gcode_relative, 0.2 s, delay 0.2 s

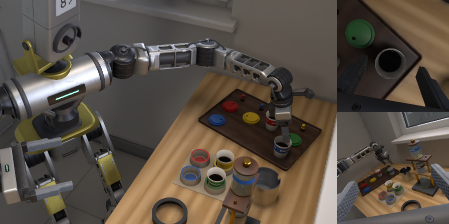R 433 -141 390, 23 97 -7, 96 -24 -14, 110. L 472 597 119, 21 18 -96, 67 -74 1, 74. Base. Camera 1036 -279 1025, -62 43 -65, 57 82 0

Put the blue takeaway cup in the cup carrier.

T2 G91 G1 X-0.5 Y-0.9 Z-21.8
